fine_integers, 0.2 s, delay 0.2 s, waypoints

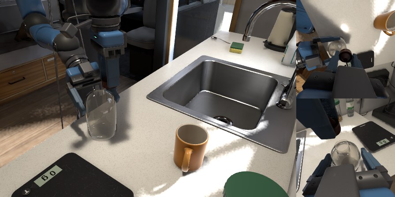R 680 98 1013, 76 41 -50, 47 -88 0, 94. L 702 128 1101, 7 1 -100, 94 34 7, 41. Camera 1236 123 1383, -82 17 -54, 17 98 4
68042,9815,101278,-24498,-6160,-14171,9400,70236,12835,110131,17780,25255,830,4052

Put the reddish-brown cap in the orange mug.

67475,9520,101517,-24508,-6169,-14170,9400,74105,18467,110073,19866,22198,2647,2700
